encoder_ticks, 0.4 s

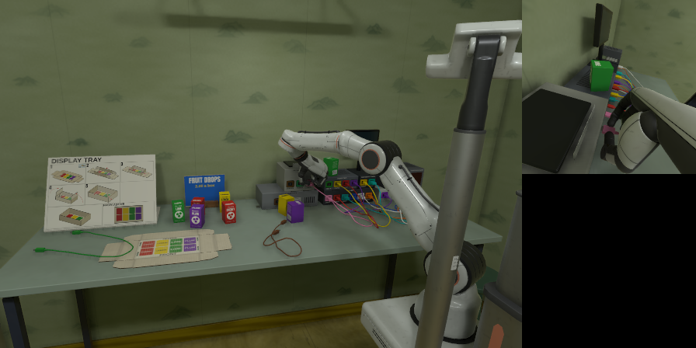R joints -25 40 57 -75 105 98, 773 138 933, 38 -3 -93, -9 -100 -1, 2, tips 22 51 154, 25 84 157, 9 64 89, -15 62 79, -32 60 72. Torso joints 344. Base. Camera -563 670 1391, 94 -21 -27, -21 -98 1
1769,2502,2698,1197,3241,3168,2,22,51,154,25,84,157,9,64,89,-15,62,79,-32,60,72,344,0,0,2048

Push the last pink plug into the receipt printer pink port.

1770,2507,2689,1193,3245,3155,0,27,75,141,31,58,141,9,64,88,-15,62,78,-31,60,72,344,0,0,2048
